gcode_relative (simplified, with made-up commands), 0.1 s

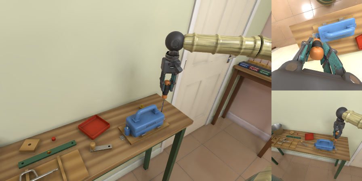R 647 -386 1101, 0 -1 -100, 56 83 -1, 32. Base. Camera 191 196 1514, 65 -54 -53, -60 -80 7

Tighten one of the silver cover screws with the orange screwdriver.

G91 G1 X0.4 Y-0.2 Z-1.7 A0.1 B-0.1 C-1.0 S23.1
